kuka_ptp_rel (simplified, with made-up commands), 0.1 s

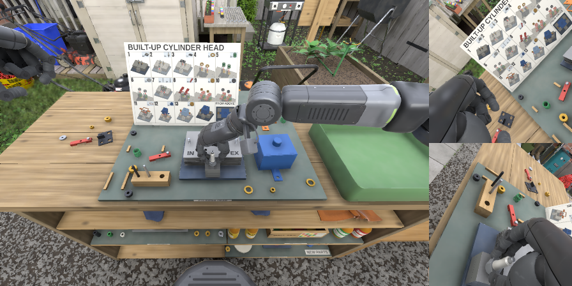R joints 101 33 -100 111 96 -46 -2, 381 4 93, 0 0 -100, 21 98 0, 13, tips 14 32 123, 24 61 125, 6 59 124, -9 40 59, -21 40 53. L joints 121 75 -76 112 98 -92 25, 366 332 320, -1 1 -100, -97 26 1, 17, tips 17 -24 106, 17 -70 108, 6 -44 74, -10 -40 66, -22 -39 59. Torso joints 272. Base. Head 0 45. Camera 72 -1 494, 68 0 -73, 0 -100 0

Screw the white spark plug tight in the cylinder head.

R: PTP_REL {A1 -2.44, A2 0.10, A3 2.54, A4 2.26, A5 -8.68, A6 -4.20, A7 13.20}
R: GRIP(0.0)
L: PTP_REL {A1 -0.29, A2 0.15, A3 -0.16, A4 0.21, A5 -0.14, A6 0.31, A7 0.01}
L: GRIP(17.5)
SET_torso({t1 2.0})
